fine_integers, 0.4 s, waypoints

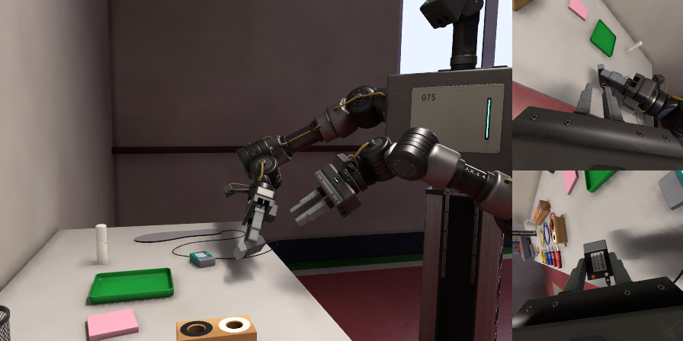R 564 -325 79, 70 28 -66, -39 -62 -68, 41. L 532 -218 150, 46 -67 -59, -48 -74 47, 20. Camera 1289 218 345, -80 -58 -11, -59 81 1
56368,-32527,7892,-22723,8877,-8091,4104,53181,-21787,15034,23022,-4044,8358,1983

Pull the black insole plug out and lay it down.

58226,-32100,8617,-20515,12198,-7294,3105,53947,-24821,13100,23326,-3174,8255,1983
